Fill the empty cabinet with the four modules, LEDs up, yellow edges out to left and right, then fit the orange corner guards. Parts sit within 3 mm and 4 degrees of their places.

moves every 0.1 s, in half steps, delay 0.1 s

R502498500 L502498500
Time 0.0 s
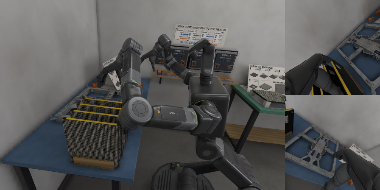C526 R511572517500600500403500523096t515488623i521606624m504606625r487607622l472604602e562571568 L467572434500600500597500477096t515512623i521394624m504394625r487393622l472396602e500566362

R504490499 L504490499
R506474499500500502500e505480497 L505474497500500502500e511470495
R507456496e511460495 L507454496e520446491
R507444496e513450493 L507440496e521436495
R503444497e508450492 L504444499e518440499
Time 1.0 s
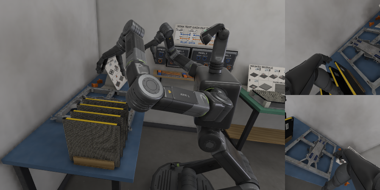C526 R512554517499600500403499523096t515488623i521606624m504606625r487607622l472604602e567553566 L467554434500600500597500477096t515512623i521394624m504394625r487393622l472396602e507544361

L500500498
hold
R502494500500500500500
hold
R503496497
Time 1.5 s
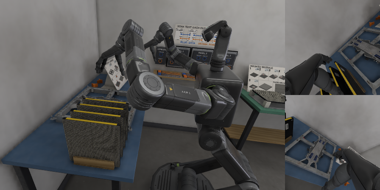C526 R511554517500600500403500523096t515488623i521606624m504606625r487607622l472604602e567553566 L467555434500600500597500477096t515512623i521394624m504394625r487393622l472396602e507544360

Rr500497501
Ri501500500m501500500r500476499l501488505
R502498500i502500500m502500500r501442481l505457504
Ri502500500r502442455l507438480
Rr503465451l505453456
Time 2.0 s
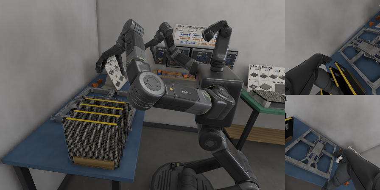C526 R511554517500600500403500523096t515488623i523605624m506606625r489548600l476557604e567553566 L467554434500600500597500477096t515512623i521394624m504394625r487393622l472396602e507544360

Rl502481459
Rl500499478
Rr500500495l501500494
R501498496500502500500t500504501i500493501m500496500r500501496l501501497 L503498495
R501502489500506500500t500509501i500488501m500491500 L508502482
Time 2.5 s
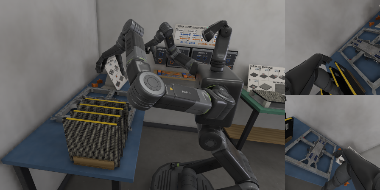C526 R511554517500600500403500524096t515489623i523603625m506605625r490540567l479538561e567553566 L467554434500600500597500477096t515512623i521394624m504394625r487393622l472396602e507544360

R501506479500512500500t500511501i500486500m500488500e492486494 L511504462
R500512467500522498500t500513500i501488500m500488500e488470485 L517508438
R497516455500530498500t500512500i501488500m500488500e478464477 L522512418
R497520447500534498500t500512500i500487500m501488500e467464467 L525516405
R496522445500536498500t500513500i500494500m501488500e468456463 L526518400
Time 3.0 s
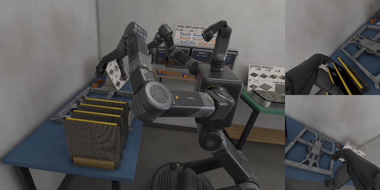C526 R511558508501600499410501544060t515508624i524581625m506586625r490540566l479539560e562546561 L471558417499600500597501477096t515512623i521394624m504394625r487393622l472396602e513549345

R497522447499536496500t500510500i500495500m500490500e473446459 L526520398500500498500
R497522449500538498500t500503500i500497500m500495500e474442453 L528522400
R498528451498538499500t500502500m500497500e471454452 L529528402
R498528451498538499500t500503500i500498500m500498500r500500499l500500499e471458450 L527528402
R497532455498536499500t500499500i500499500m500499500e473464449 L525530405
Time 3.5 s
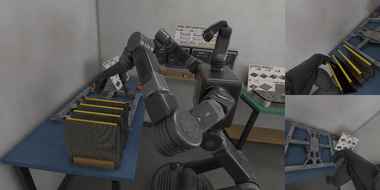C526 R509565494503600497430504571043t515518624i524575625m506576625r490540566l479539560e555533549 L477564391500600500597500477096t515512623i521394624m504394625r487393622l472396602e530557324

R497536457498536499500t500501500e472470447 L527530404
R498536459498538499500e472474445 L527524404
R500536459498538499500e473474443 L529518402
R500536459498536499500e477474442 L529510402
R500536459498536499500e478476439 L527504402
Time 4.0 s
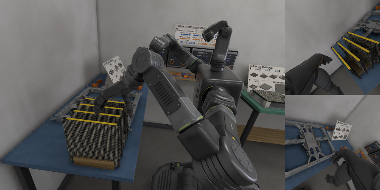C526 R508575483503600495457506590042t515518624i524575625m506575625r490540566l479539559e548526535 L484571365500600500597500477096t515512623i521394624m504394625r487393622l472396602e554562310

R498534459498538499500e478480438 L526500407
R497528455498538500500e481480435 L523498420
R496522453498536500500e484478430 L516496442
R496514452496536499500e488478429 L511496462
R495506448496538499500
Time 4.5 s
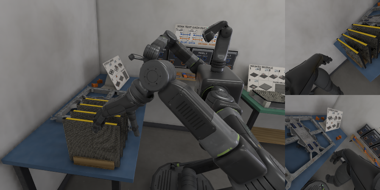C526 R507582470501600492490508599042t515518624i524575625m506575625r490540566l479539559e543520518 L488571346500600500597500477096t515512623i521394624m504394625r487393622l472396602e569564306

R495502448496536501500 L501498498
R495500450498534500500
R497498455498530500500e479520452
R500498467498522500500e479526468
R499500480498514500500e485522481
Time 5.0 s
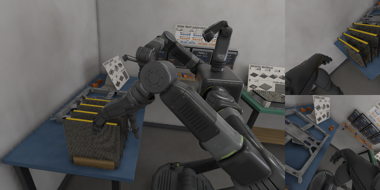C526 R505583457498600491519510598042t515518624i524575625m506575625r490540566l479539559e538524505 L488571345500600500597500477096t515512623i521394624m504394625r487393622l472396602e569564306

R500500492e493510489
Re499502494
hold
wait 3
R501496504 L503496503
hold
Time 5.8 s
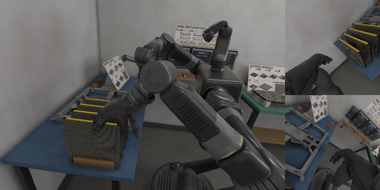C526 R505583456498599490521510597042t515518624i524575625m506575625r490540566l479539559e537525503 L488571345500600500597500477096t515512623i521394624m504394625r487393622l472396602e569564306

hold
hold
B502501501
B509505504
L499498502 B521511508
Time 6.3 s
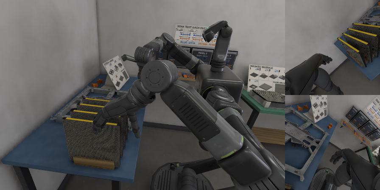C526 R504582456498599490521510597042t515518624i524575625m506575625r490540566l479539559e535524503 L489571344500600500597500477096t515512623i521394624m504394625r487393622l472396602e568564306

B534517513
R488504501500500498500 B545523518
B551527521
B554529522
B551527520
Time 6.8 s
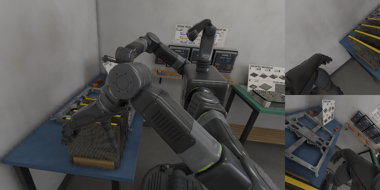C526 R476583442499599490514510598042t515518624i524575625m506575625r490540566l479539559e506525491 L468571330501600500599499484096t515512623i521394624m504394625r487393622l472396602e551564297

B545524518
B537519515
B525513510
B512506505
hold
